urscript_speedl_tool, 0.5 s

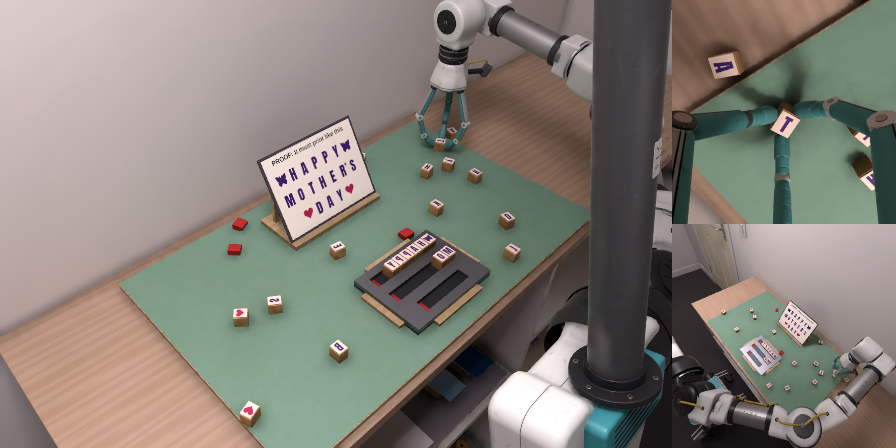R 238 747 1133, -1 100 0, -30 0 -95, 20, tips 0 -13 198, 16 7 199, -16 7 199. Base. Camera 780, 0 66 75, 100 0 0

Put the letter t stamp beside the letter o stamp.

speedl(in_tool([0.000, 0.001, -0.018, 0.00, 0.00, 0.00]), a=5)
rq_move(249)
set_thumb([0.000, 0.002, -0.001])
set_index([-0.003, -0.002, -0.001])
set_middle([0.003, -0.002, -0.002])
set_base([0.000, 0.000, 0.000])
